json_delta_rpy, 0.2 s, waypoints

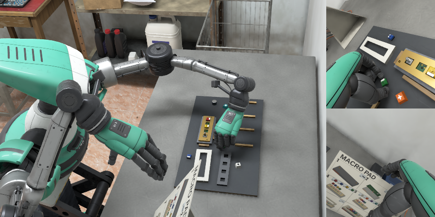R 469 -279 387, 0 0 -100, 100 0 0, 96, tips 15 -12 123, 21 106 124, 4 106 125, -13 107 122, -28 104 102. L 595 159 25, 0 0 -100, 42 91 0, 10, tips 15 -29 125, 15 -64 126, 6 -43 74, -10 -40 66, -22 -39 60. Base. Camera 743 -859 1077, -25 72 -65, 97 24 -10

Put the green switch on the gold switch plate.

{"right": {"position": {"x": -0.1, "y": 0.1, "z": 0.1}}, "left": {"position": {"x": 0.1, "y": 0.0, "z": -0.6}, "grip": 0.09, "thumb": {"thumb_x": 0.1, "thumb_y": -2.5, "thumb_z": 0.0}, "index": {"index_x": -0.1, "index_y": 2.0, "index_z": 0.0}, "middle": {"middle_x": -0.1, "middle_y": -0.1, "middle_z": -0.8}, "ring": {"ring_x": 0.0, "ring_y": -0.1, "ring_z": -0.4}, "little": {"little_x": 0.3, "little_y": 0.0, "little_z": 0.2}}}
